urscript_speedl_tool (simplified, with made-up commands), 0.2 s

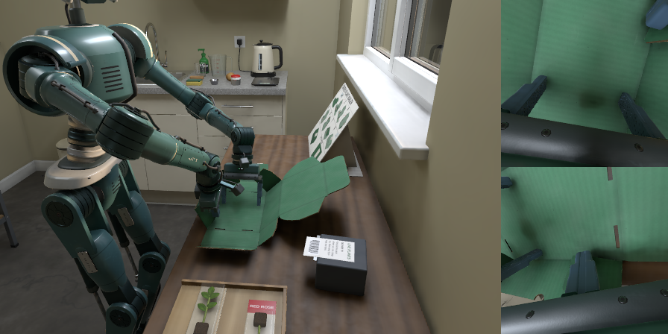R -114 583 965, 5 93 37, -11 37 -92, 0. L -40 601 1065, -4 95 -30, -99 0 13, 104. Base. Camera 618, -1 41 91, 100 2 0

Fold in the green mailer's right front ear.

right: speedl(in_tool([0.037, 0.088, -0.198, -0.09, 0.15, -0.01]), a=5)
right: rq_move(254)
left: speedl(in_tool([0.000, 0.000, 0.000, 0.00, 0.00, 0.00]), a=5)
left: rq_move(14)
set_base([0.000, 0.000, 0.00])
